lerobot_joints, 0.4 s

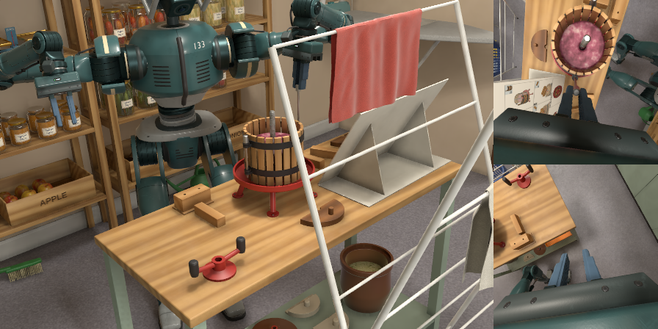R joints 90 94 -59 133 -81 91 31, 342 -348 282, 40 7 -91, 18 -98 0, 26. L joints 114 66 -86 110 -68 104 -18, 393 285 314, 6 -12 -99, -92 -40 0, 12. Torso joints 319. Base. Camera 1794 -238 768, -88 23 -42, 27 96 -5
{"right_j1.pos": 89.7, "right_j2.pos": 94.2, "right_j3.pos": -59.5, "right_j4.pos": 133.3, "right_j5.pos": -81.1, "right_j6.pos": 90.7, "right_j7.pos": 30.5, "right_grip.pos": 24, "left_j1.pos": 114.4, "left_j2.pos": 66.0, "left_j3.pos": -85.6, "left_j4.pos": 109.7, "left_j5.pos": -68.2, "left_j6.pos": 103.8, "left_j7.pos": -17.9, "left_grip.pos": 11, "t1.pos": 319.1, "forward.pos": 0.0, "left.pos": 0.0, "turn_left.pos": 0.0}

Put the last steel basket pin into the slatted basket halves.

{"right_j1.pos": 89.7, "right_j2.pos": 94.3, "right_j3.pos": -59.5, "right_j4.pos": 133.3, "right_j5.pos": -81.0, "right_j6.pos": 90.7, "right_j7.pos": 30.5, "right_grip.pos": 24, "left_j1.pos": 113.3, "left_j2.pos": 66.6, "left_j3.pos": -85.9, "left_j4.pos": 110.8, "left_j5.pos": -69.0, "left_j6.pos": 102.6, "left_j7.pos": -18.0, "left_grip.pos": 0, "t1.pos": 319.1, "forward.pos": -0.1, "left.pos": 0.0, "turn_left.pos": 0.0}
